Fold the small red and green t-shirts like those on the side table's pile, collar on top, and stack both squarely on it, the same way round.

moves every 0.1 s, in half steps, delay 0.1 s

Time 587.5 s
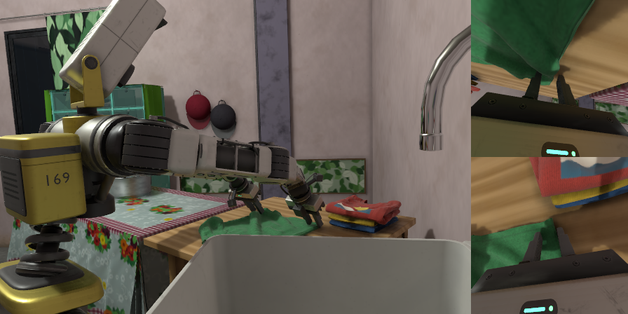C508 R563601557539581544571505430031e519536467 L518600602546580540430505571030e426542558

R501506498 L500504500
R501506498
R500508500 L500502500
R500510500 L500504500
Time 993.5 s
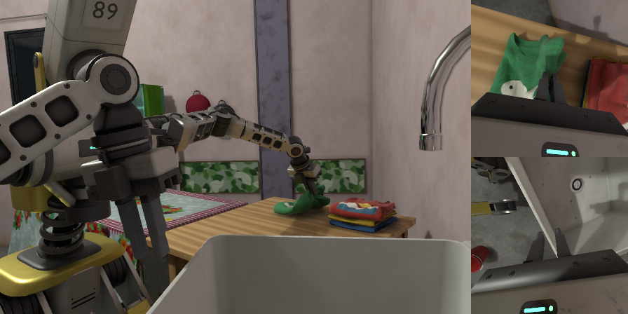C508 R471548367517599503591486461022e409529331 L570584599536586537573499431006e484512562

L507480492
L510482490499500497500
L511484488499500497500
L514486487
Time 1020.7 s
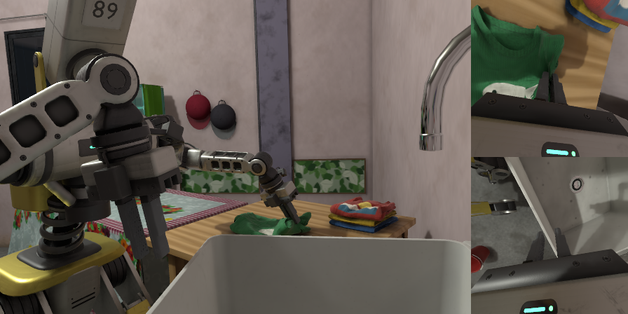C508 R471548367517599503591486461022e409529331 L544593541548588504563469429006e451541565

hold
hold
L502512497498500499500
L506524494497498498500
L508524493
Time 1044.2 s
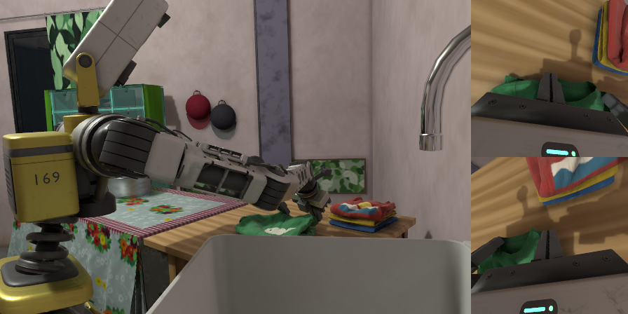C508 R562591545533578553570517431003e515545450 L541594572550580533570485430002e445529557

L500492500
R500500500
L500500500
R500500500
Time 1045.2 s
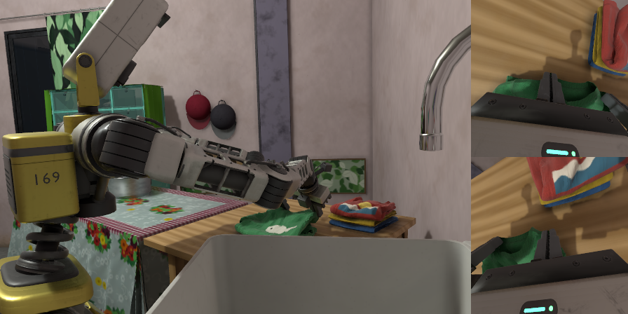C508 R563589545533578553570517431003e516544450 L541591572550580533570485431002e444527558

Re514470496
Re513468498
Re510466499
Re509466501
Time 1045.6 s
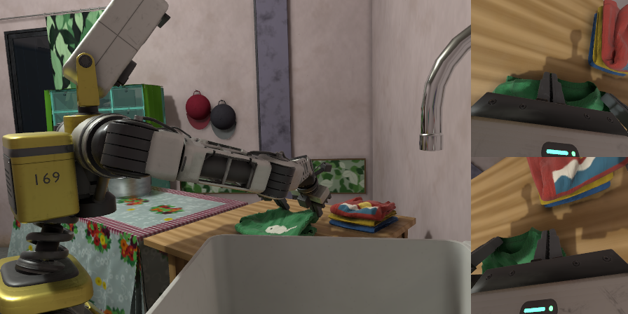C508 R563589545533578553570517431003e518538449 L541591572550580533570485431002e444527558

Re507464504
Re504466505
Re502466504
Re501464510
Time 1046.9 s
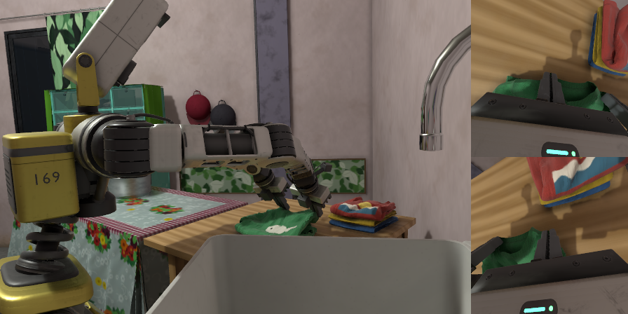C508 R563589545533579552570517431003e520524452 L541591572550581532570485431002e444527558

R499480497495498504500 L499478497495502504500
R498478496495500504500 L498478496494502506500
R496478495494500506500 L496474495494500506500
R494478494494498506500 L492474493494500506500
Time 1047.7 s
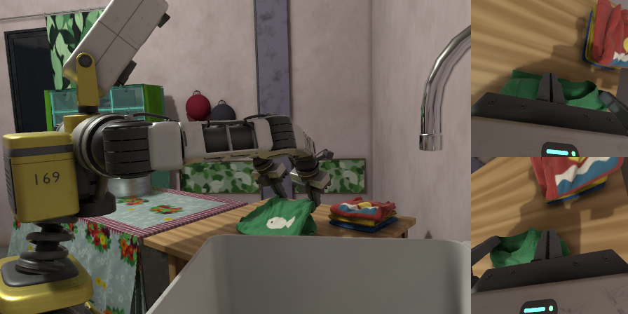C508 R560579543524585547570518431003e520519452 L538580569544586524570484430002e443522560

R483474481493498508500 L481472480492502507500
R480476479492498509500 L476472477493502508500
R476476474492498509500 L472472472492502507500
R473478471492498509500 L471474470491502508500e484476512
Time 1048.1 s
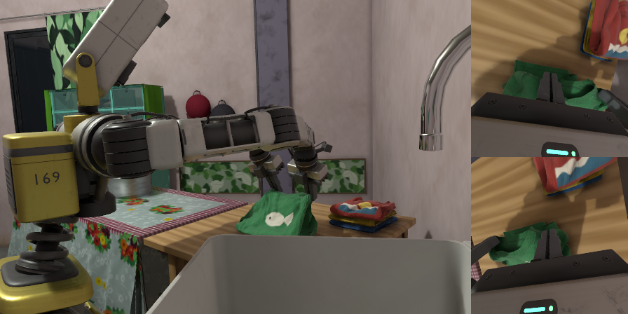C508 R555573537518589542570518431003e522513447 L533573564540590518570483430002e440517563

R470480469491498508500 L469476466491502508500
R467482465491498508500 L464478463491502508500
R464484463491498511500 L460480461491502508500
R463488460491496511500e507476472 L458484457490502510500
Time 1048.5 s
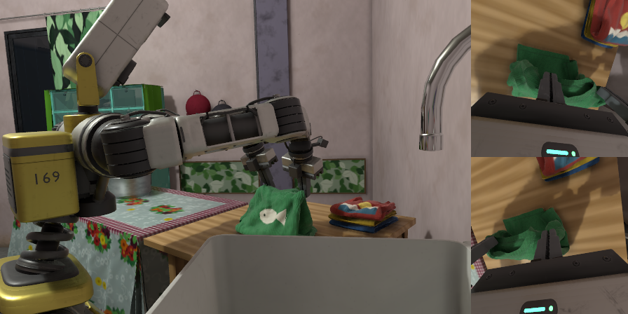C508 R549569531512592537570518431003e523510443 L526568557535593512570483431002e437514565

R461490459491496511500e506478469 L455488453490502510500
R459494455490498510500 L454490452491502508500
R455498453490498510500 L453494450489504507500
R455500453490498510500 L452500451488504509500e485494510
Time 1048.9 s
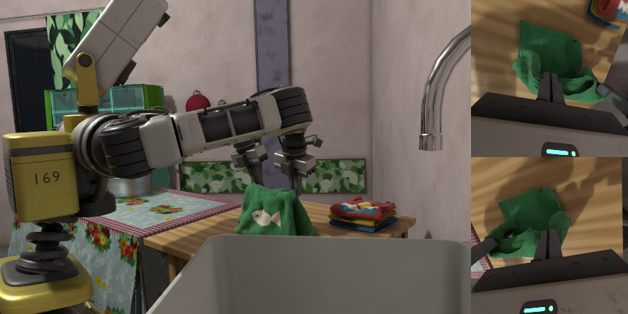C508 R540567522504595531570519432003e525505436 L516566547529596505570482431002e433512568

R457504454491496511500 L452504451490502510500
R457508454491496511500 L452506451490502510500
R457512454491498511500 L453510450490502510500
R457516454490498510500 L452516451491502508500
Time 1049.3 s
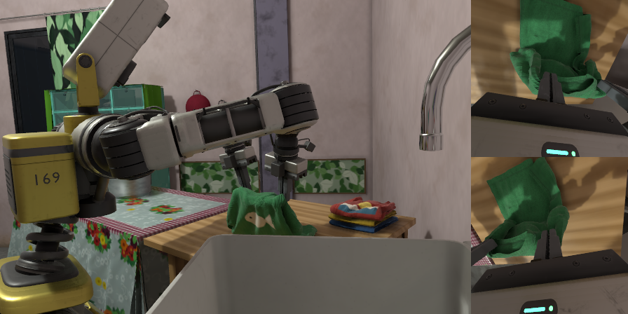C508 R531569512496597525570520432003e526504428 L506567536523597496570481431002e429511571

R459520458490498510500 L455520453491504508500
R461520459490498510500 L457522454489504507500e489508507
R465524461491496511500 L461524459489502507500
R465526464492496509500 L462526462491502508500
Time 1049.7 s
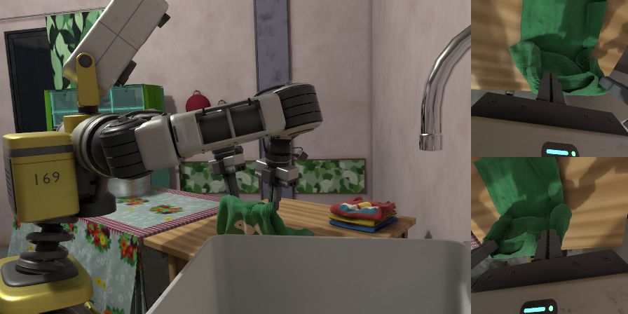C508 R522573503489598517570520432003e527505423 L496571526517598489569480431002e427513572

R468528468491498508500 L464530466491502508500
R473528471491498508500 L470530469491502508500
R476530474492498509500 L472530472491502508500
R479530476492498509500 L476532474491502508500
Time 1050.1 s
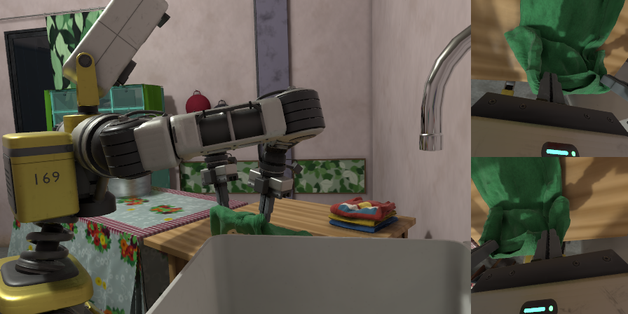C508 R515579496482598511570521432003e528507420 L489577519511598482570479431002e426517573

R481530480492498509500 L478532478492502507500
R484530484493498508500e500508507 L482532483493502508500
R486530485493498508500 L486530485493502508500
R489526487494498506500 L488530489493502505500
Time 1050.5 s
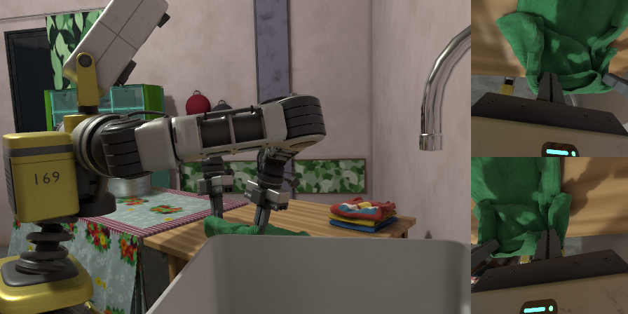C508 R511586492475597505570522431003e528511420 L484585514504597475570479432002e426523573

R492526491494498506500 L490528490493502505500
R494524494494498506500 L492526493494502506500
R496524495494498506500 L494526494495502504500e505510496
R498522496494498506500 L498524496495502504500
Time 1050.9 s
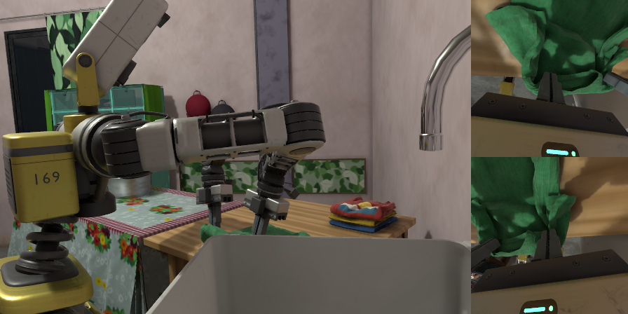C508 R509591490471596501570522432003e528513422 L482590513500596471570479432002e426526572

R498520496495498504500 L498522499495502504500
R498516499496500502500 L498520499495502504500
R500510500498500503500
hold
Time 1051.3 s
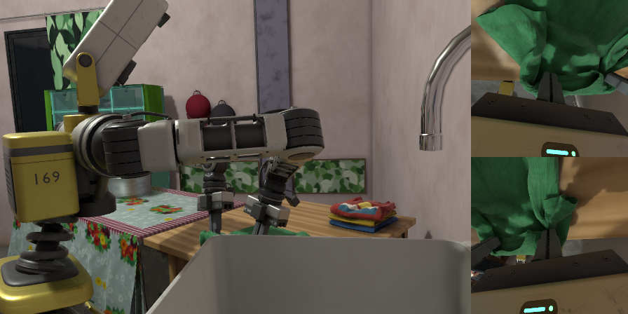C508 R509595490467595497569522431003e528516424 L482595512497595468570478431002e426529572

L500500500
hold
hold
R493496492496498502500 L496496495496500502500
R484492484492498507500 L490492490492502507500
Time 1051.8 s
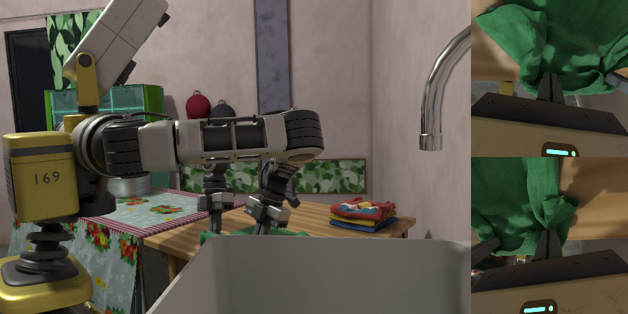C508 R509595490467594497569522431003e528517424 L482595512497595467570478431002e426529572

R481492480491496508500 L488492489491504508500
R483494481491496508500 L488494489490504510500
R483496481490498510500 L486496488490502510500
R482498483490498510500 L486498488491502508500
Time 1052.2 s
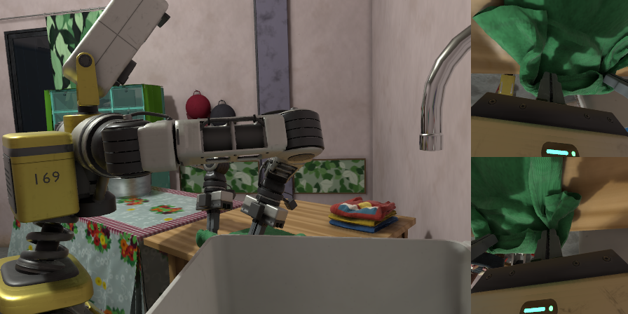C508 R505594485461592490570522432003e528516424 L479593509490591461570478432002e426530571

R484498484492496509500 L486500488492504509500
R484500484492496509500 L486500488492504509500
R484502484491498508500 L486502485491502508500
R485506482492498507500 L486504485492502507500
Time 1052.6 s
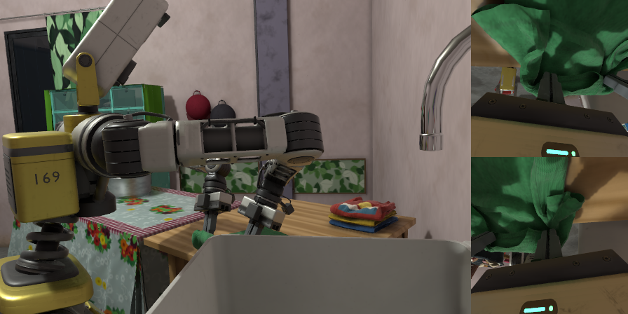C508 R501593482455588483570522432003e528518424 L476593506484588455570478432002e427532571

R483508481493498508500 L484508484493502508500
R483512481493498508500 L482512483493502508500
R484512484492498507500 L484514484493502508500
R486512485492498507500 L486512485494502506500
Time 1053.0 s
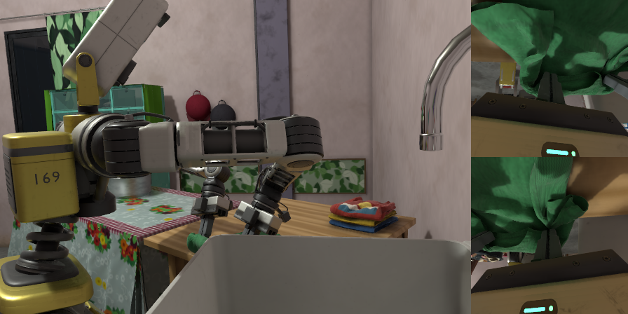C508 R498595478451584478569522431003e528520424 L473595503478584451570478432002e426535570

R489512487494498506500 L486510488494504506500e502508497
R492510491494498506510 L489508491493504505510e501504498
R494506494495498504505 L494506494495502504506
R496504495 L495504497499500502510
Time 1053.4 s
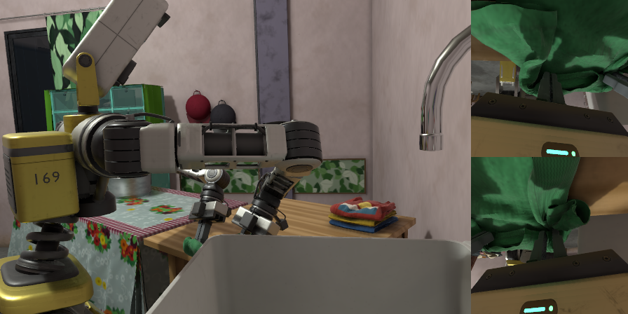C508 R495598476448581473569522431011e528522426 L470597500474581447569478431012e427537569

R498502496500500500505 L495504497
R498502496500500500511 L497504498500500500507
R498502496 L497502498
R499502495 L495500497
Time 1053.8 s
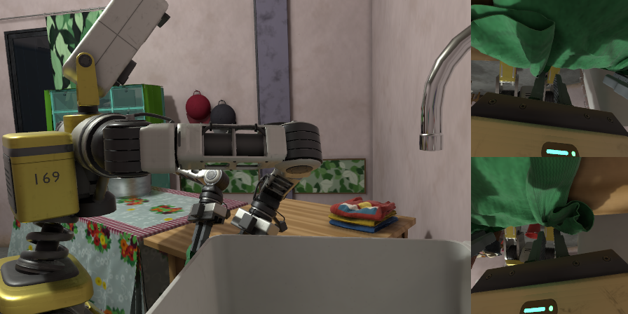C508 R495598475447580472569522431018e528522425 L469598500473581447569478431018e427538569

R493498492 L491498495
R491496488 L489496491
R491494488 L488494489
R493490489501500498500 L490492490
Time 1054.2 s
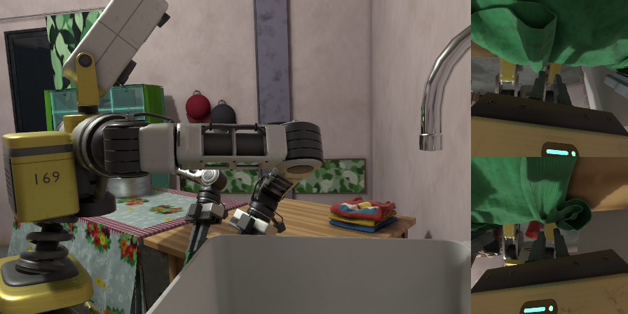C508 R493598473447580472570522431018e528522424 L467598498473581447569478431018e426538570

R495486493506502494500 L493486496505498496500
R499482497509502492503 L496480500508496491500
R503474499512504491500 L498474503511496488500
R505468499511504488500 L499468506511496488503
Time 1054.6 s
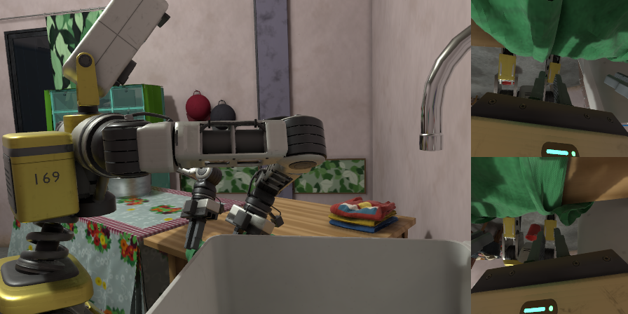C508 R493594471452585478569522432021e528518418 L466593498479585451570478432018e424534572

R507462500511504488500 L499462506511496488500
R508456502510504490500e498464471 L500456507511496488500
R512450503510504490500 L503450511512498491500
R512450503510502490500 L504450514510498490500
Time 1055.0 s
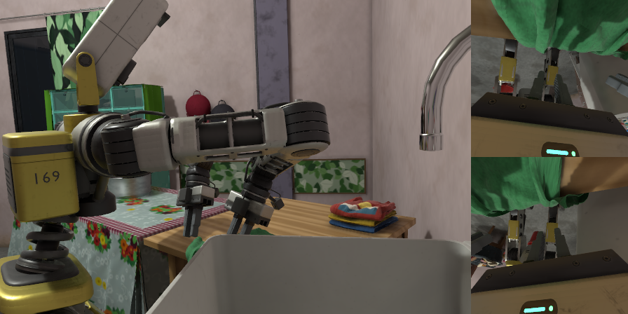C508 R494586472458590486569522431021e528513413 L466585499487590458570478432021e423529573

R508470502 L502470508506498494500
R502490501501500498500 L501490503
R500500500500500500500
R500500500 L500500500500500500500
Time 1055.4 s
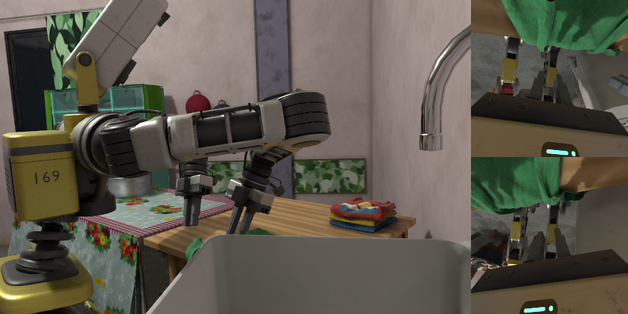C508 R496580472461592490570522432021e528509409 L466580501491592461570478432021e422524575

hold
hold
hold
hold
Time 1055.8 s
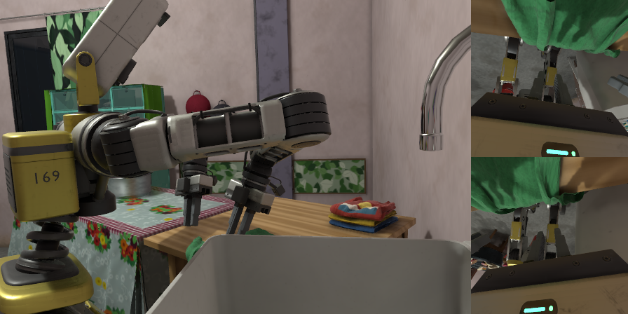C508 R496580472461592490570522432021e528509409 L466580501491592461570478432021e422524575

hold
hold
hold
hold
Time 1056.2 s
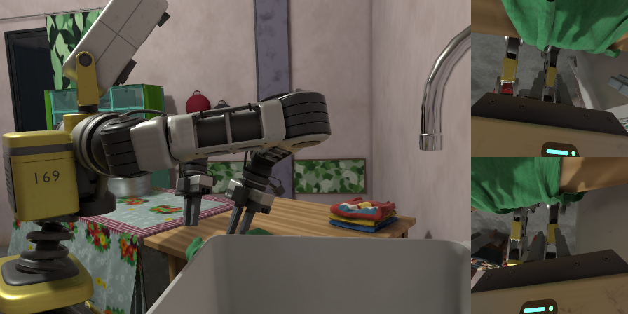C508 R496580472461592490570522432021e528509409 L466580501491592461570478432021e422524575

hold
hold
hold
R518488497505504496504 L521494512507500495510
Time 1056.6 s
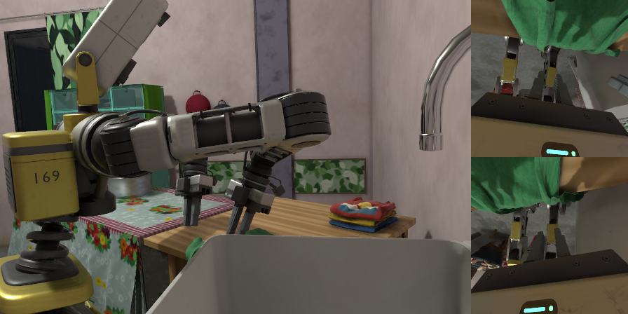C508 R496580472461592490570522432021e528509409 L466580501491592461570478432021e422524575

R536478493512506491507 L541490526515500490520
R544474491515508490500 L548488530519500488500
R543474493512508491503 L546490529519500488529
R542476494512508491500 L546492529518502489500
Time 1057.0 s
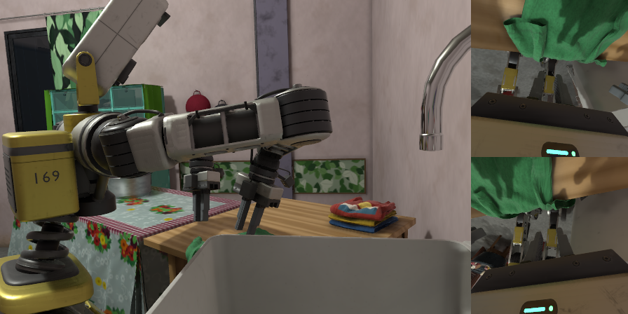C508 R503576470466594499568523430031e526508402 L474578506497596471568480429021e425521573

R542476494513508489500 L545494530518502489539
R540478495513508489500 L544496528519500488500
R537478496512506491505 L544496528519500488509
R536480498512506491500 L545496526519500488500
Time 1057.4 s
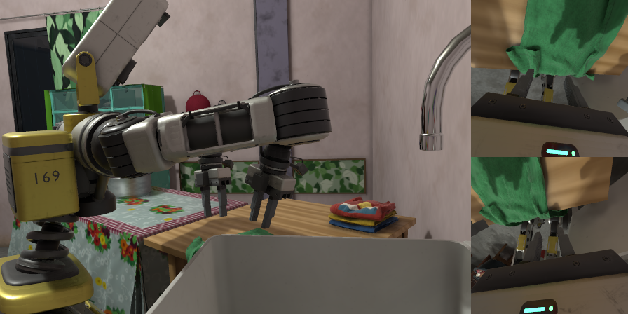C508 R513570469475596511565526429036e523507392 L485577513506599486566485426070e430517570

R537482500513508489503 L544498528519500488509
R534484501513508489500 L542498527518500489500
R531484502512508491503 L542498527518500489509
R530486504512508491500 L543500525519500488500
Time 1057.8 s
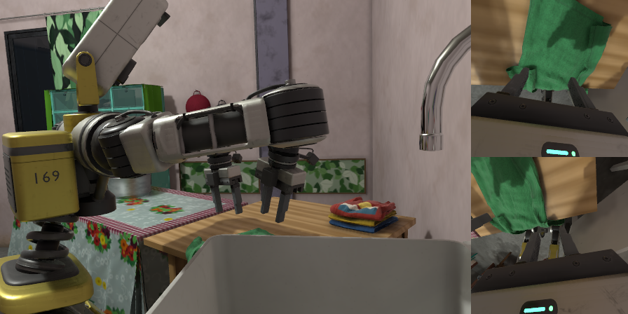C508 R519567469482596520563527428042e521507387 L494576518514599497565489425088e433515568

R528488507513508489500 L542500524517502487504e514486487
R526490508513506489500 L543504525515502490500
R523492509512506491504 L545508526512502491504
R523492513509506492500 L549512528512504491500
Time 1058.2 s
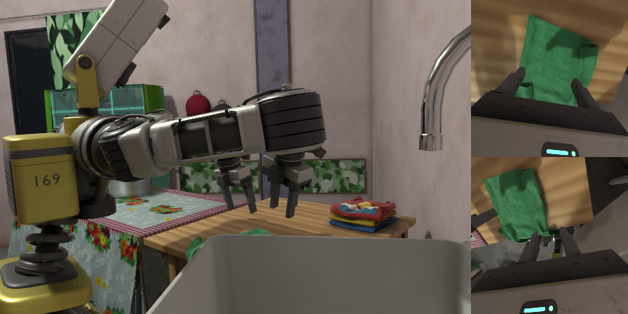C508 R525564470491595530562529427046e519509383 L503577523522597509563493423096e437513565

R520496514508504493500 L549520528511504493504
R520496514508504493500 L550526526511502493500
R521496512506504494503 L546530524512502491504
R520496514506502494500 L542532524512504491500
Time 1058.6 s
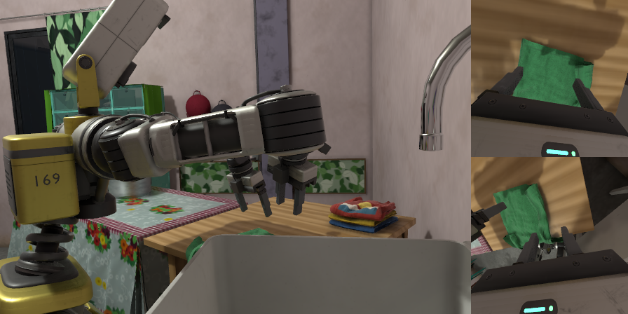C508 R530563473497593536561531427049e519509382 L514582529527595517561496421104e441516562

R519496515507502495500 L536532521511504493504
R518496513507504495500 L527532513511504493500
R518496513507504495503 L518530508509502492500
R517496514508502493500 L509532505506500494500
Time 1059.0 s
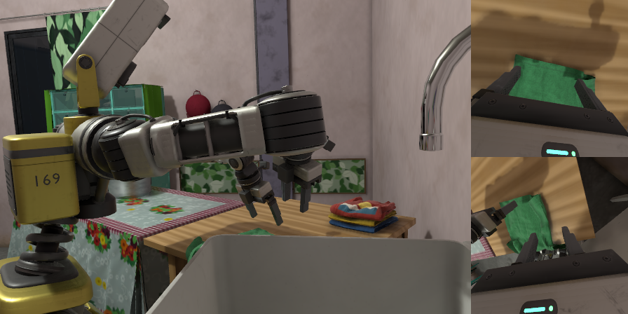C508 R534562476501591541560532427052e519509383 L521588533534591524559499419108e444519558

R517498514508502493500 L503534502
R517498514507504495500e501494505 L503534499e506512494
R517498514506504494503 L502536501
R516498516506502494500 L502536501
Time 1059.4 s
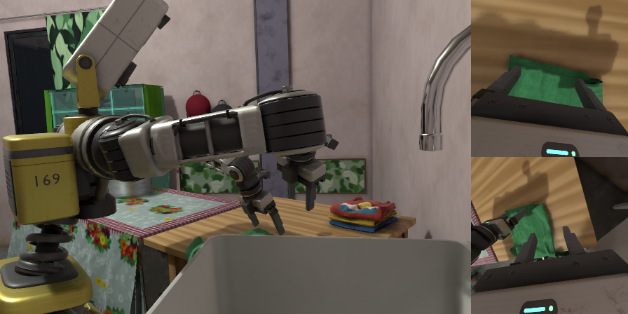C508 R538562479506589546560534427055e520509383 L522596533535590525559500419108e445523557

R514500515507502495500 L500536500
R511500509 L501522498
L500506500
hold
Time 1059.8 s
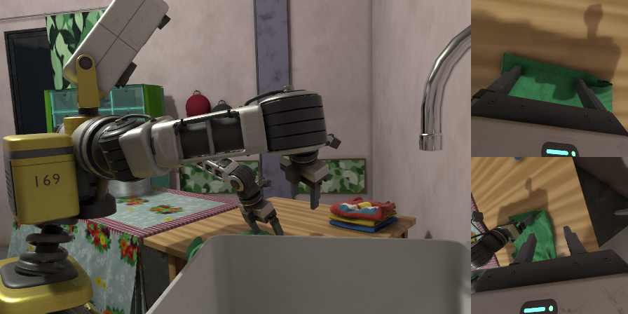C508 R541561482509587549560534428055e520509384 L522602533535590525559500419108e446527556

hold
hold
L500502500
hold
L500504500
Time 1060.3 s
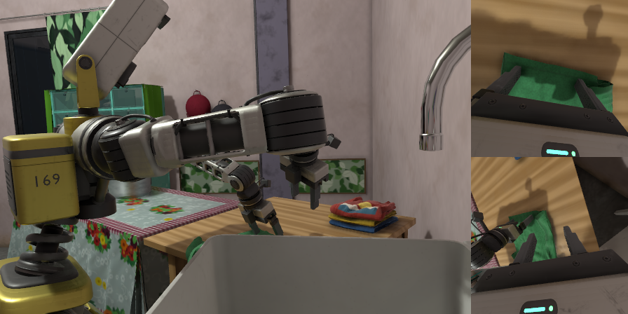C508 R541561482509587549560534428055e520509384 L522602533535590525559500419108e446527556

hold
L500504500
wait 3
L500504500
hold
hold
L502504504
L507506508501500498500
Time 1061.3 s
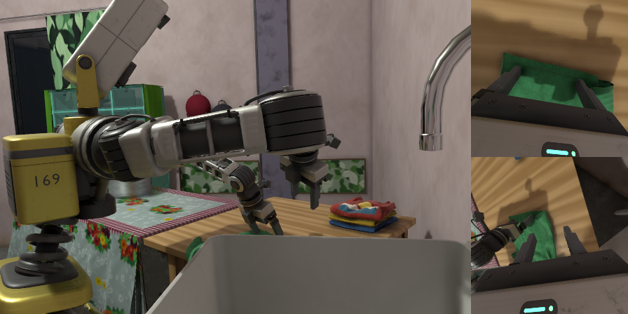C508 R540561482509587549560534428055e520509384 L522602533535590525559500419108e446527556

L510506515
L512506519
L512506519501498498500
L513506517
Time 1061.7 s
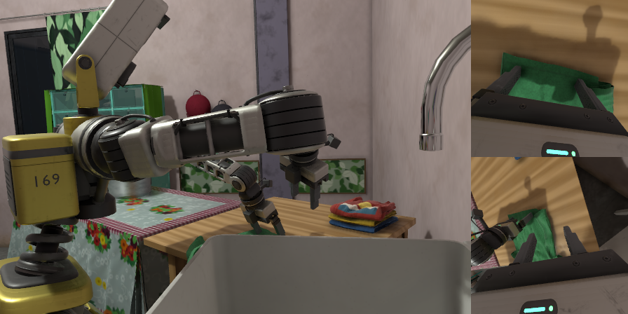C508 R540561482509587549560534428055e520509384 L524602536536590526559500419108e446527555

L513506517501498498500
L512506519
L512506519501498498500
L512508519
